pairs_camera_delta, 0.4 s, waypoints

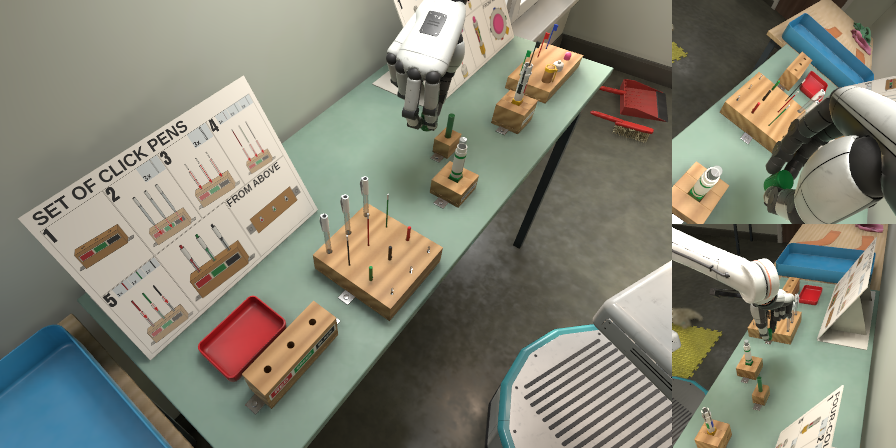R 175 -203 861, 7 64 77, -56 66 -50, 14, tips 21 47 176, 34 80 178, 9 85 178, -15 61 79, -32 60 72. Camera 733, -5 -63 -78

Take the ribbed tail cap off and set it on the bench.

position x=-18 y=+41 z=+61 rotation rx=+1.6 ry=+7.9 rz=+11.6 grip=-14 thumb thumb_x=+0 thumb_y=+7 thumb_z=-2 index index_x=-1 index_y=-2 index_z=-1 middle middle_x=+0 middle_y=-4 middle_z=-2 ring ring_x=+0 ring_y=+0 ring_z=+0 little little_x=+1 little_y=+0 little_z=+0
